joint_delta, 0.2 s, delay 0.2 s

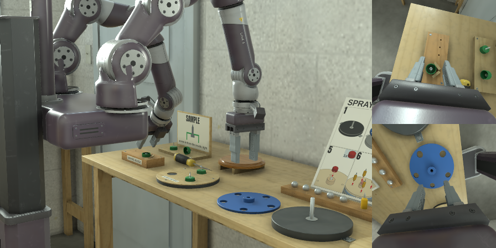R joints 8 35 12 116 0 17 -90, 404 -236 128, 0 0 -100, -99 14 0, 48. L joints -9 28 61 72 -61 46 -26, 408 273 78, -1 64 -77, 100 1 -1, 46. Torso joints 826. Base. Camera -526 -1237 447, 58 80 -17, 81 -59 1

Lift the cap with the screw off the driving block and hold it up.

R500500500500501500499500 L499506500497501501502500 B500500500
